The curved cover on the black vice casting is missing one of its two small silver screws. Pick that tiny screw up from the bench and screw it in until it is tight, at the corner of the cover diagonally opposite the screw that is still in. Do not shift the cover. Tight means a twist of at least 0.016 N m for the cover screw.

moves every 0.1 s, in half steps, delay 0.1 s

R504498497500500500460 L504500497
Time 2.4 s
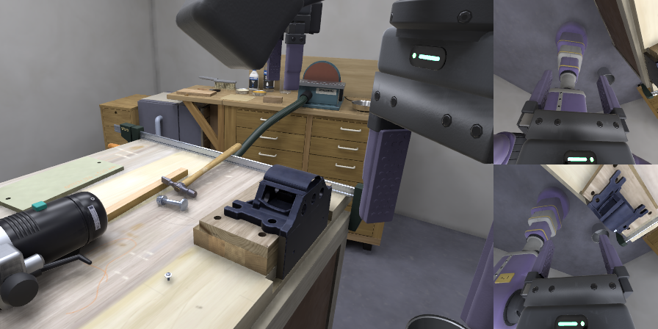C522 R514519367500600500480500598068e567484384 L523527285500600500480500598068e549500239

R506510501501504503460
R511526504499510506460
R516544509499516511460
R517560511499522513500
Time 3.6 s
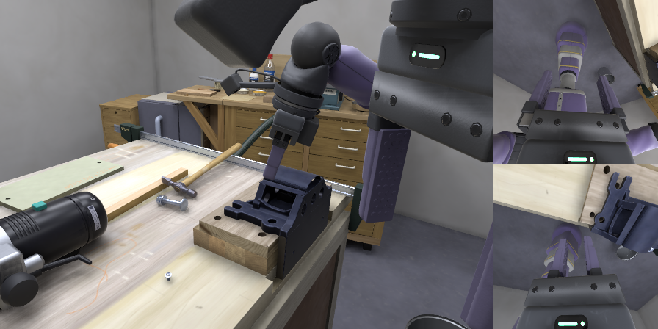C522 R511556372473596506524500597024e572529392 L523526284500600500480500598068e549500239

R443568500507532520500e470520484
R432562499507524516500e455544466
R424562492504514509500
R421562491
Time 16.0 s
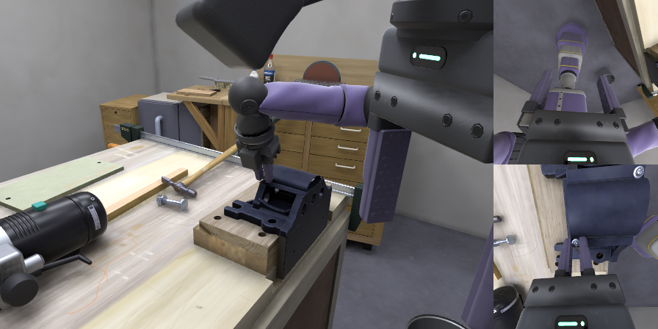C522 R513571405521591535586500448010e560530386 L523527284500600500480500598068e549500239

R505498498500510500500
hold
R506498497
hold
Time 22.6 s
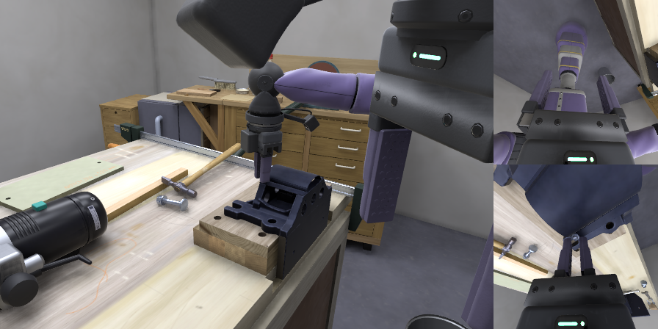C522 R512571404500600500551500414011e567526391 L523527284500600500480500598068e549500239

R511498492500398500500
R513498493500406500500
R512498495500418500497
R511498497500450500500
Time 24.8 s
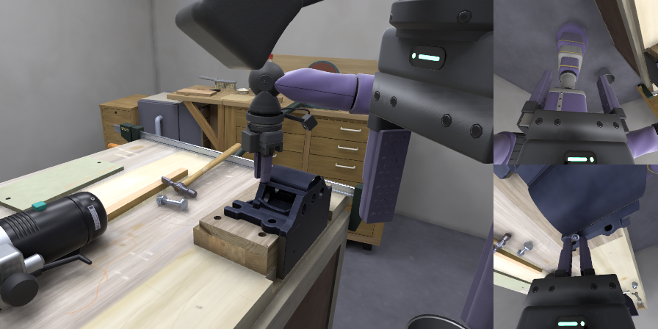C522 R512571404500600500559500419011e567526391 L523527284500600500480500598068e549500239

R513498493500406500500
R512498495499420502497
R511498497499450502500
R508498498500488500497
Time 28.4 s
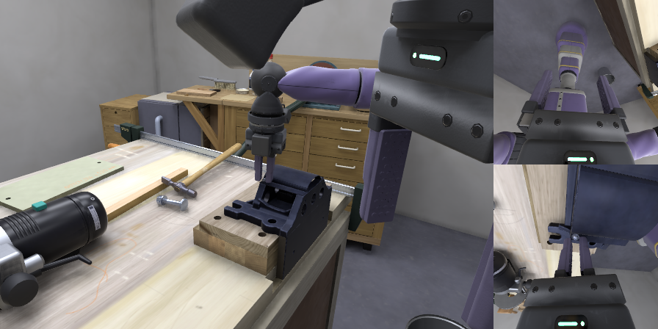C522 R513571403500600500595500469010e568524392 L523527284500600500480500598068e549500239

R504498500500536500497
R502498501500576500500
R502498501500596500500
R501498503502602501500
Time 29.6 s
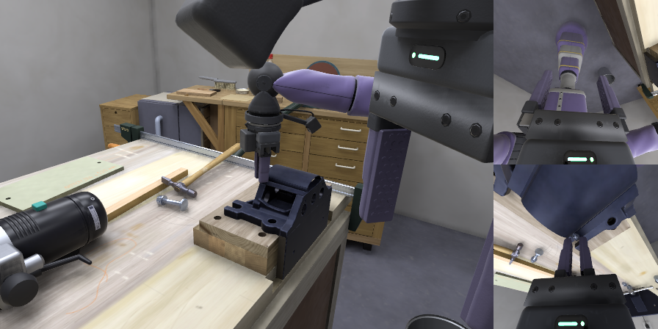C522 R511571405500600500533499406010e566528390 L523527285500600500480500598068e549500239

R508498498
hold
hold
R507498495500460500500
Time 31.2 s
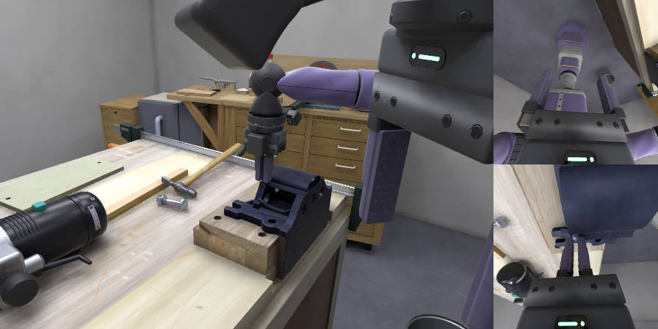C522 R512571404500600500585500448006e568525391 L523527284500600500480500598068e549500239

R504498502500578500505
R504496500502550501500
R505498498502512501500
R507498495500464500500
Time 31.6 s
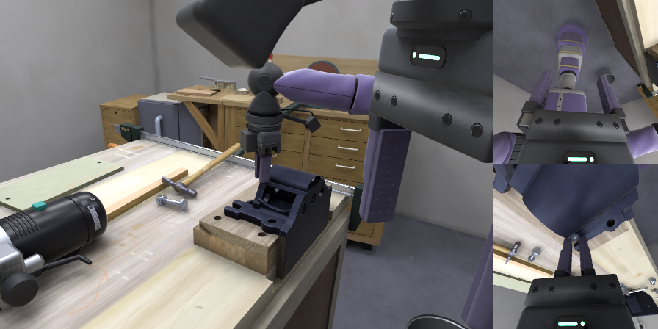C522 R512571404501600500535500406011e566527390 L523527284500600500480500598068e549500239

R508498493499424502500
R511498492499404502500
R513498493500402500500
R512498495500408500500
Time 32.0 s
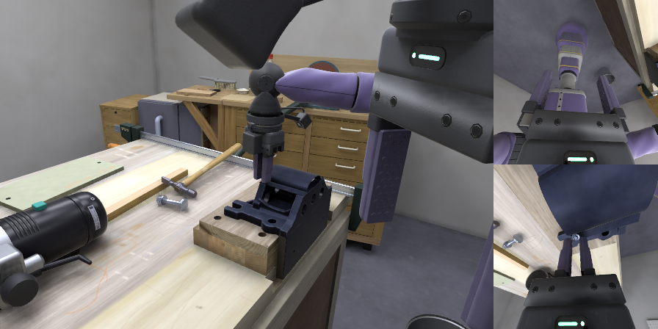C522 R512571404500600500566500425011e567526391 L523527284500600500480500598068e549500239

R512498495500422500497
R511498497500452500500
R508498498500488500500
R505498498500536500497
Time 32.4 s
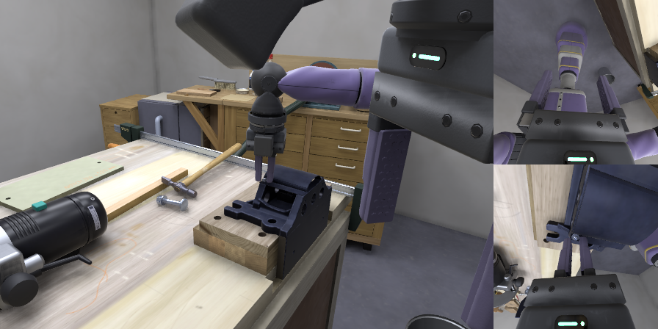C522 R513571403500600500598500481010e568524392 L523527284500600500480500598068e549500239

R503498499500576500497
R500498500500594500500
R502498501502598501500
R502498501502592501500e494508494
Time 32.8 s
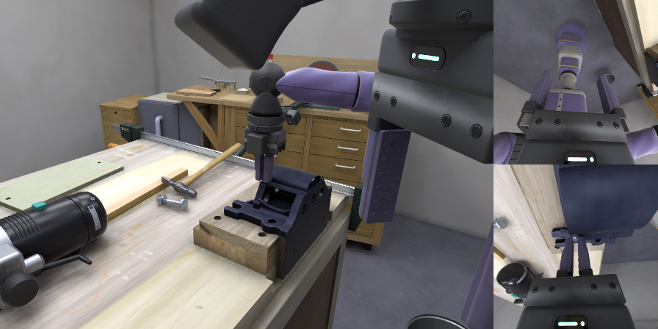C522 R512571404501600500580499440007e567526391 L523527284500600500480500598068e549500239

R502498501501578503504
R504498500501548503500
R505498498500512500500
R506498497500464500500
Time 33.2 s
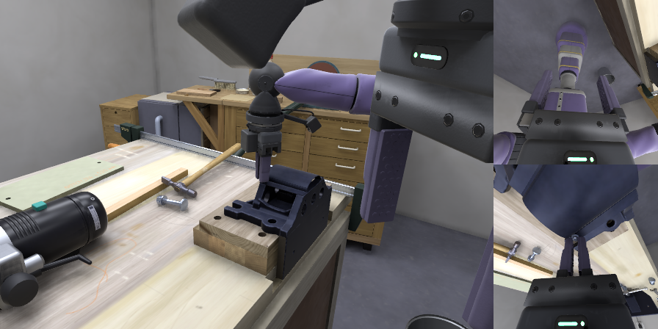C522 R512571404500600500537500407006e567527390 L523527284500600500480500598068e549500239

R508498493502424501500
R511498492502406501500
R513498493500404500500
R512498495500410500500
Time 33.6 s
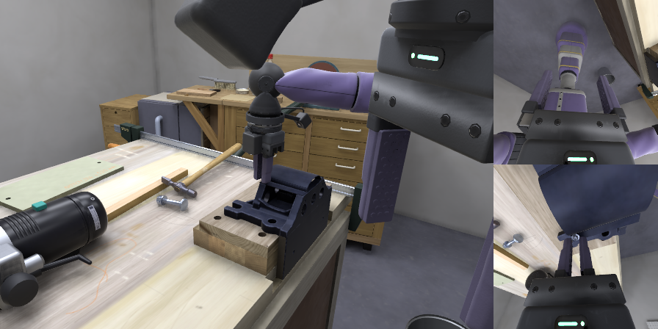C522 R512571404500600501573500432011e568526391 L523527285500600500480500598068e549500239

R512498495498422499497
R509498496500452500500
R506498497499488502497
R505498498499536502500
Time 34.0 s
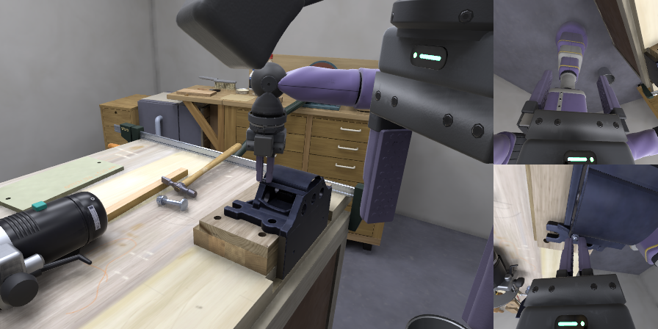C522 R513571403501600500598499479007e568524392 L523527284500600500480500598068e549500239

R503498499500574500500
R502498501500594500500
R502498501500598500500
R502498501500590500500
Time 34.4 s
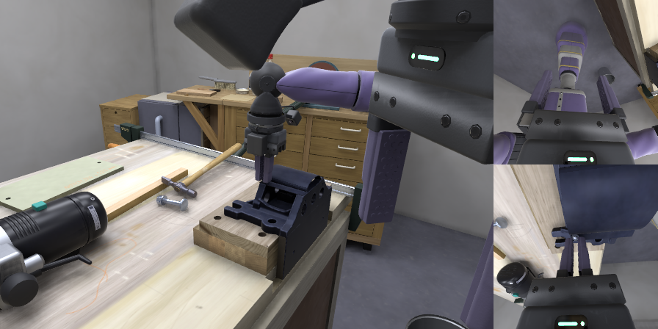C522 R512571404500600500579500439006e568526391 L523527284500600500480500598068e549500239

R504498502502578501504
R504498500502548501500
R505498498500518500500e496498498
hold
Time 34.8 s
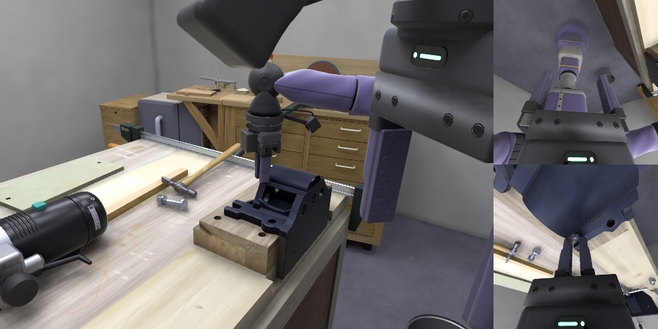C522 R512571404500600500535500406010e566527390 L523527284500600500480500598068e549500239

hold
R506498497502500501500
hold
hold
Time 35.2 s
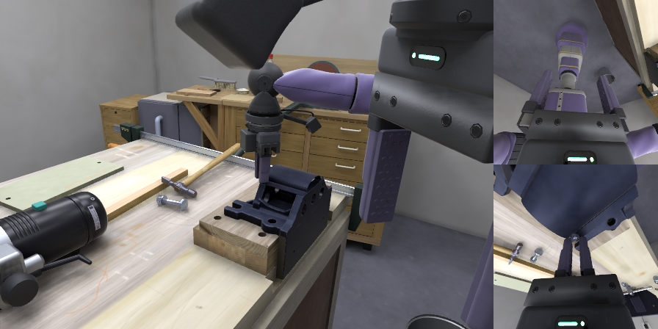C522 R512571404501600500534500406010e567526390 L523527284500600500480500598068e549500239

hold
R509498496500460500500
R510498494500420500500
R511498492500404500500
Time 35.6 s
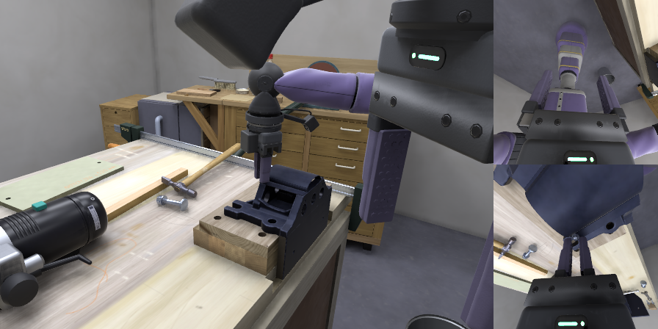C522 R512571404500600500552500415010e567526391 L523527284500600500480500598068e549500239

R511498492499404502500
R512498495499410502500
R513498498500422500497
R511498497500452500500
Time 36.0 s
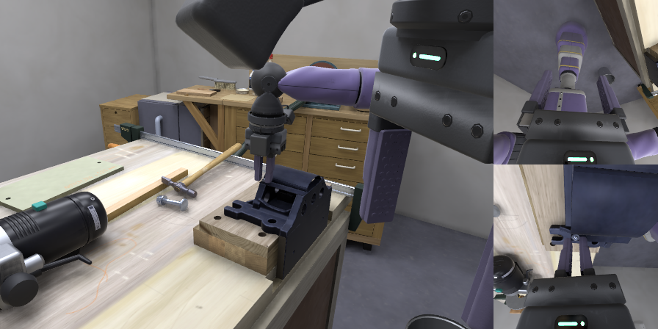C522 R512571404500600500592500461010e568524392 L523527284500600500480500598068e549500239

R509496496500488500500
R504496497500536500497
R503496499500576500500
R500496500500594500500
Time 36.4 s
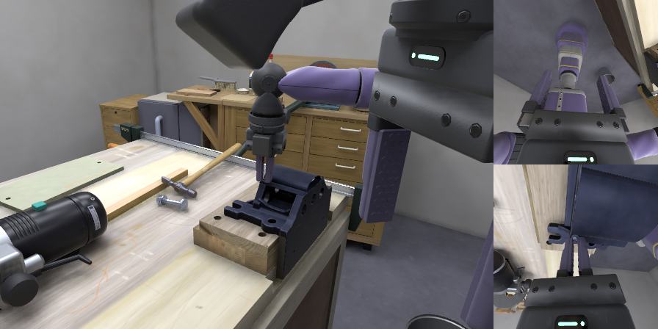C522 R513571404500600500596500471006e568524392 L523527285500600500480500598068e549500239

R502496501500598500500
R502496501502592501500
R504496502502578501505
R504496500501548503500
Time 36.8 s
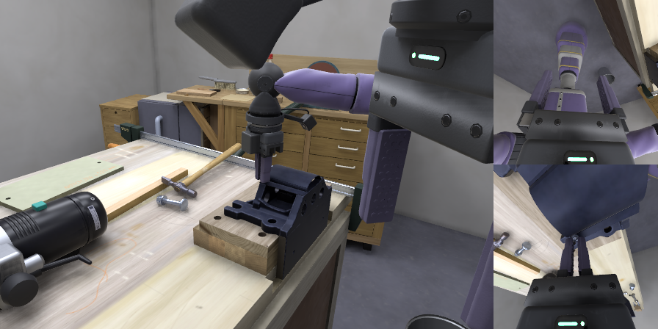C522 R512571404501600500547499412006e567526391 L523527284500600500480500598068e549500239

R505496498502512501500
R506498497500466500500
R508500493500426500500
R511498492500406500500
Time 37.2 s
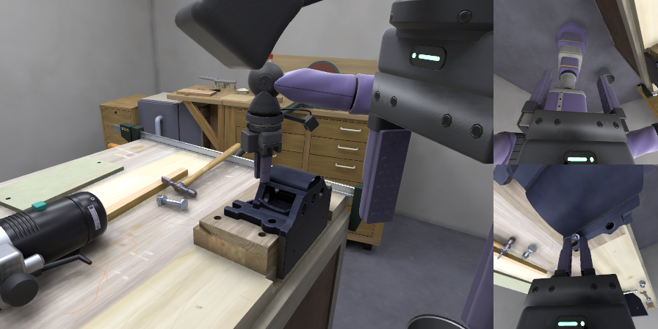C522 R512571404500600500552500415011e567527390 L523527284500600500480500598068e549500239

R513498493500402500500
R512498495499410502500
R511498497499424502497
R511498497500452500500
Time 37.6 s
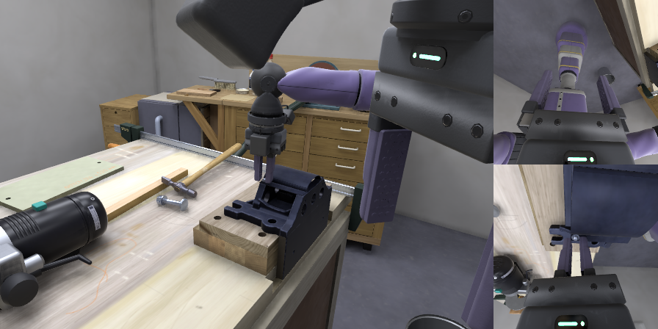C522 R513571404500600500595500468011e568525391 L523527284500600500480500598068e549500239

R509498496500488500497
R504498497500536500500
R501498498500574500500e489508494
R500498500500594500500
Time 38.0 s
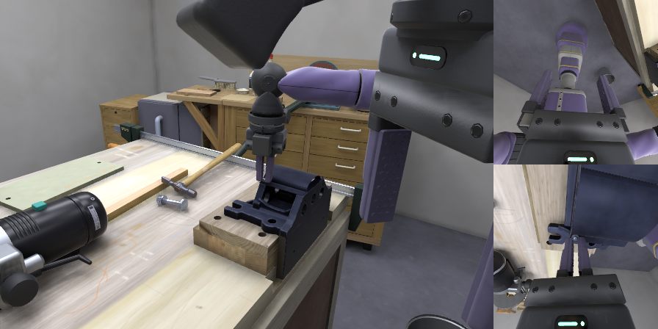C522 R513571404500600500593500463006e568524392 L523527284500600500480500598068e549500239

R502498501500598500500
R502498501502590501500
R504498502502576501504
R504498500502548501500
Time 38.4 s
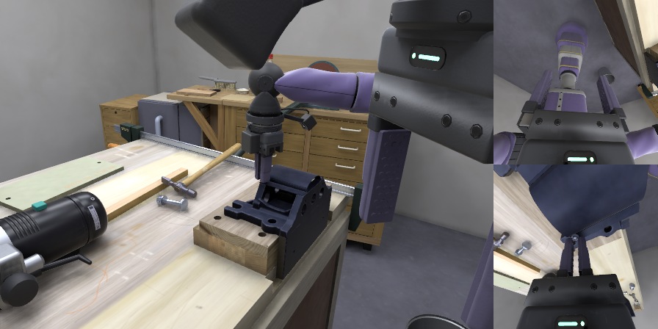C522 R512571404501600500548500412007e567526391 L523527284500600500480500598068e549500239

R505498498500512500500
R506498497499464502500
R508498493499426502500
R511498492502408501500
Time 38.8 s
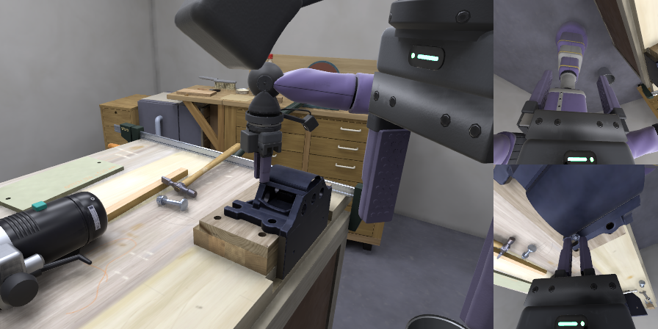C522 R512571404500600500546499411011e567526391 L523527285500600500480500598068e549500239

R513498493502404501500
R512498495500410500500
R512498495500424500497
R509498496500454500500
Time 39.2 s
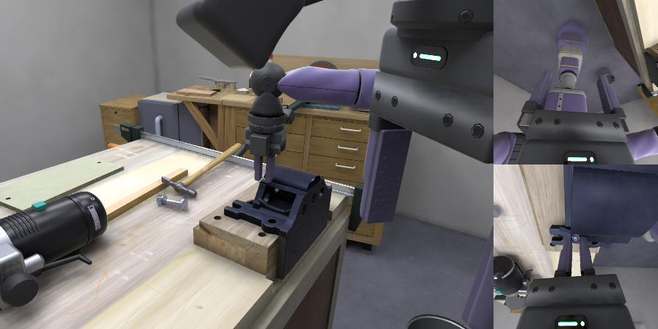C522 R513571404500600501595500468011e568524392 L523527284500600500480500598068e549500239

R508498498500488500497
R505498498500534500500
R503498499500574500500
R502498501500594500500
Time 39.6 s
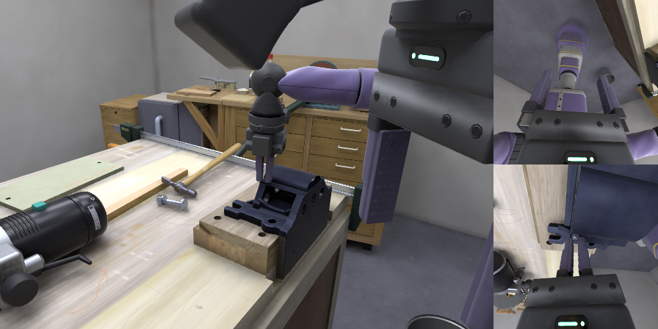C522 R513571403501600500593500463007e568524392 L523527284500600500480500598068e549500239

R502498501499596502500
R502498501501590503500
R504498502502576501504
R504498500500546500500
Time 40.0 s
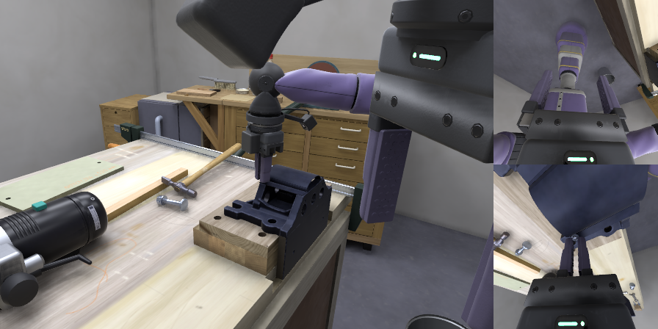C522 R512571404500600500554500416006e567526391 L523527284500600500480500598068e549500239

R504498500500518500500
R505498498
R508498498502500501500
hold
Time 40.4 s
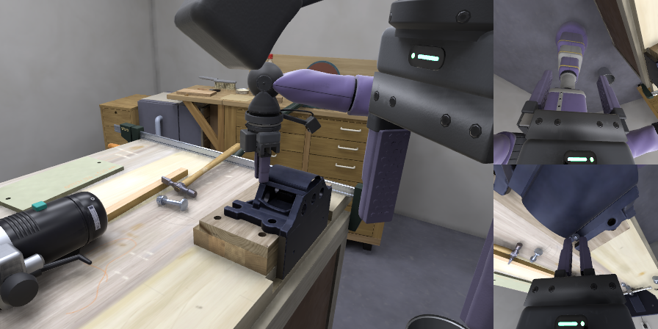C522 R512571405500600500534500406010e566527390 L523527285500600500480500598068e549500239

hold
R506498497
hold
hold
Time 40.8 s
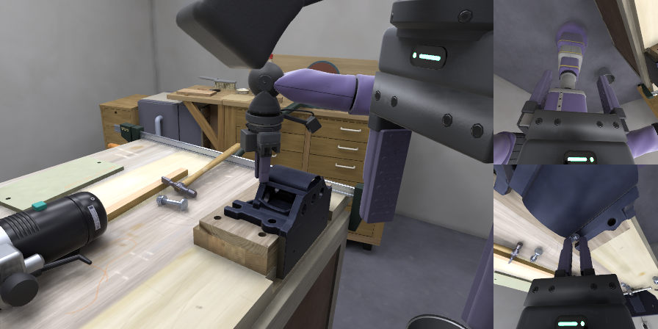C522 R512571405500600500534500406010e567527390 L523527284500600500480500598068e549500239

R507498495500462500500
R509498491500422500500
R511498492500406500500
R512498495500406500500
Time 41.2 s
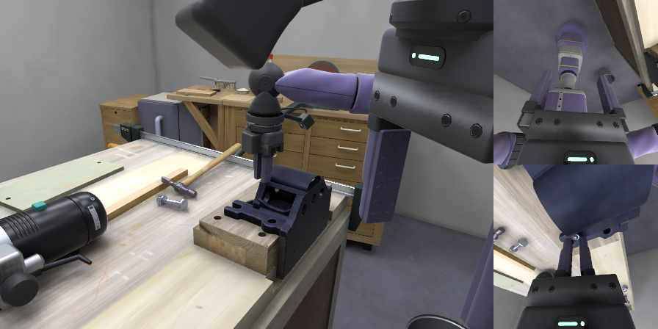C522 R512571404500600500567500426010e567526391 L523527284500600500480500598068e549500239

R512498495500412500500e507486504
R512498495499424502497
R511498497500454500500
R508498498500488500500
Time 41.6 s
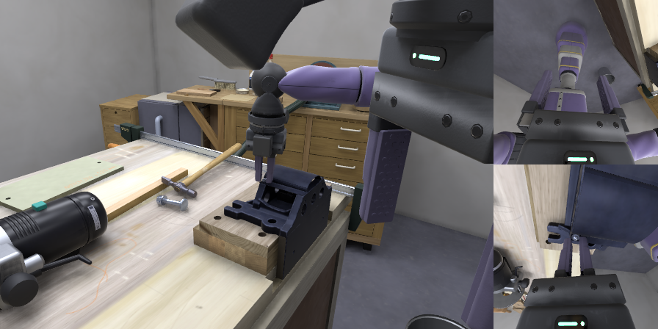C522 R513571403500600500597500477010e569523392 L523527284500600500480500598068e549500239

R505498498500534500500
R503498499500574500497
R503498499500592500500
R502498501499596502500
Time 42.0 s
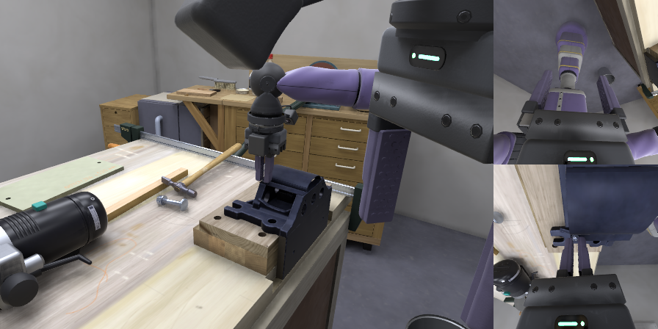C522 R512571404501600500585500447007e568524392 L523527284500600500480500598068e549500239

R502498501499590502500
R502498501502576501504
R504498500502546501500
R505498498502512501500
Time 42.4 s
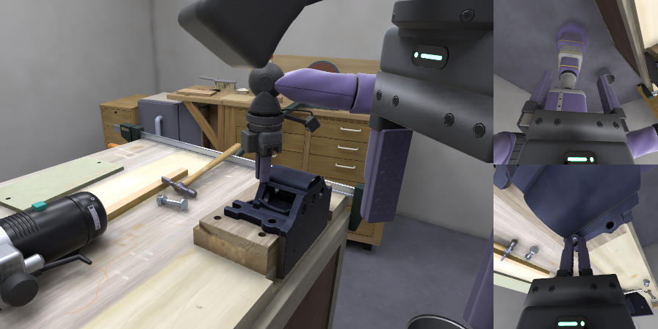C522 R512571404500600500538500407010e567526391 L523527284500600500480500598068e549500239

R507498495500466500500
R510498494500426500500
R511498492500408500500
R511498492500404500500
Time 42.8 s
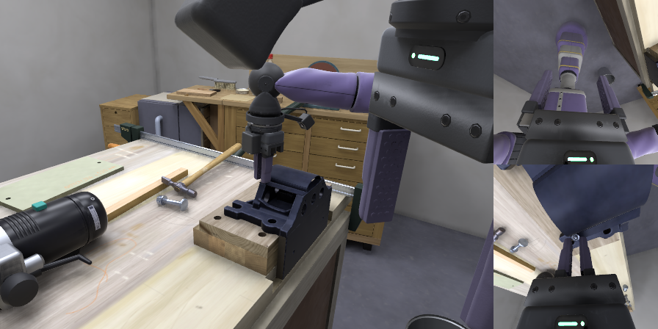C522 R512571404500600500567500425010e567526391 L523527284500600500480500598068e549500239

R512498495499412502500
R511498497499424502497
R511498497500454500500
R509498496500488500500
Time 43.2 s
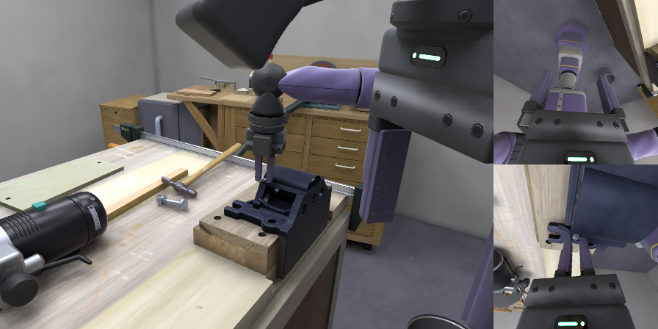C522 R513571403500600500596500473010e569524392 L523527284500600500480500598068e549500239

R505498498500534500500
R503498499500574500497
R503498499500592500500
R502498501500594500500
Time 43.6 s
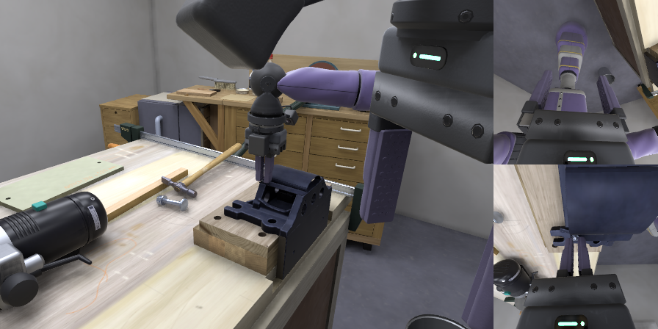C522 R512571404500600500584500446006e568525391 L523527284500600500480500598068e549500239

R502498501502588501500
R504498502502576501505
R504498500500548500500
R505498498500512500500
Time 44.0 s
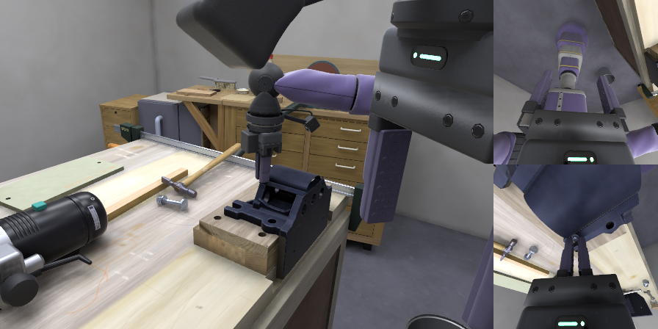C522 R512571404501600500538500408006e567527390 L523527284500600500480500598068e549500239

R507498495502466501500
R510498494501426503500
R510498494499408502500e503488504
R511498492500406500500
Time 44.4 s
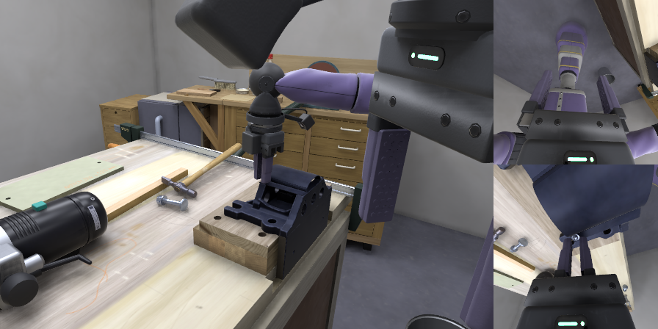C522 R512571404500600500567500426011e567526391 L523527285500600500480500598068e549500239

R511498492500414500500
R512498495500426500497
R511498497500454500500
R508496498500488500497
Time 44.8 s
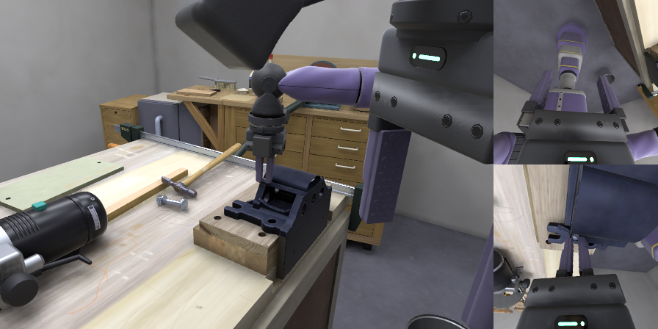C522 R513571403500600500597500476007e568523392 L523527284500600500480500598068e549500239

R505496498500534500500
R503496499500572500500
R502496501500592500500
R504496502502594501500
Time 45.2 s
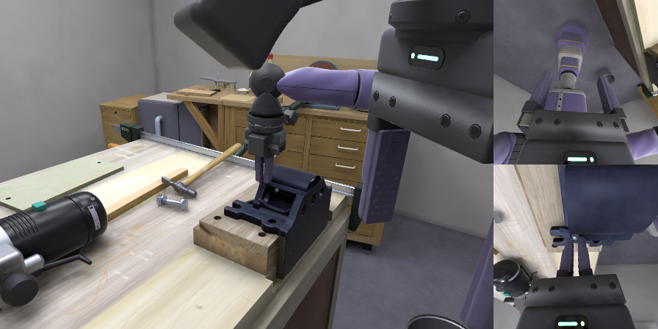C522 R512572403501600500584499446006e568524391 L523527284500600500480500598068e549500239

R504496502502588501500
R505496503502576501505
R506496501502546501500
R507496499500518500500
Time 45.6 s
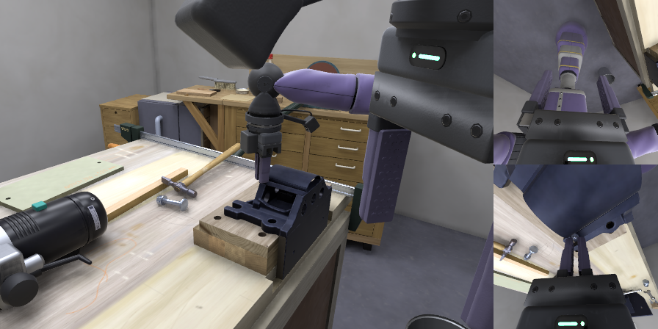C522 R512572404500600500539500408007e567526391 L523527284500600500480500598068e549500239

hold
hold
hold
hold
R507500495502462501500
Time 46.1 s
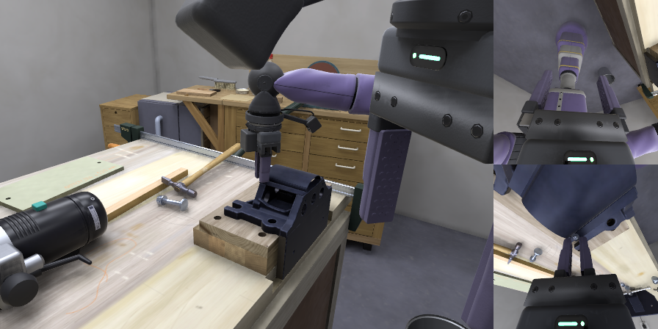C522 R512571404501600500535499406011e567527390 L523527284500600500480500598068e549500239

R508500493502424501500
R511500492500408500500
R511498492500406500500
R512498495500414500500
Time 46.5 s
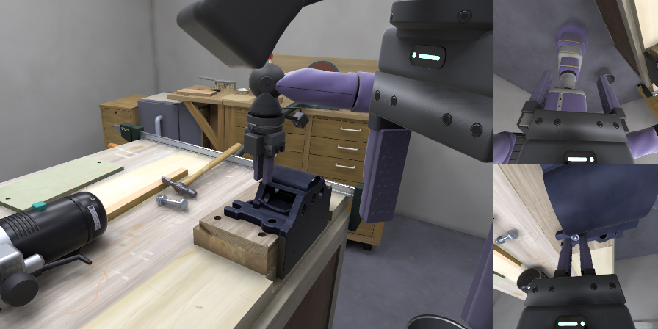C522 R512572404500600500579500439011e567526391 L523527285500600500480500598068e549500239

R512498495498426499497
R511498497500454500500
R508498498499488502500
R505498498499534502497
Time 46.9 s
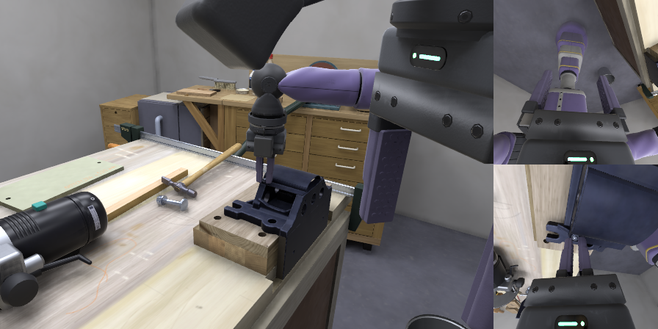C522 R513572403500600500598500479007e569524392 L523527284500600500480500598068e549500239

R503498499500572500500
R502498501500590500500
R502498501500594500500
R504498502500588500500
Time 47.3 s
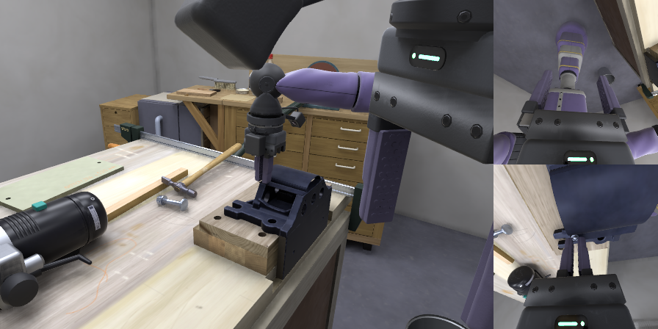C522 R512572404500600500573499432006e568526391 L523527284500600500480500598068e549500239

R504498502502574501505e493504496
R504498500502546501500
R505498498502512501500
R506498497500466500500
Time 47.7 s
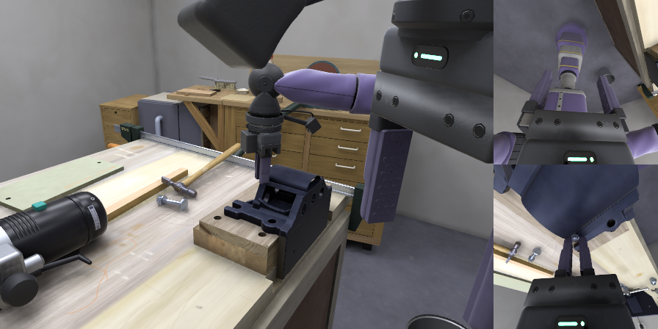C522 R512572404500600500537500407010e567526391 L523527284500600500480500598068e549500239

R510498494500428500500
R511496492500410500500
R511496492500406500500
R510498494499414502500
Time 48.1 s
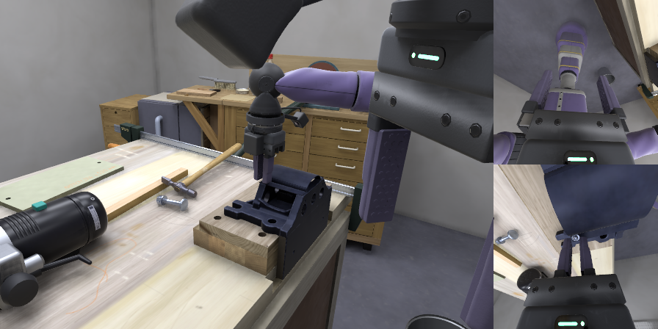C522 R512571404501600500573500432011e567525391 L523527285500600500480500598068e549500239

R512500495500426500497
R511498497500454500500
R508498498500490500500
R505498498500534500497
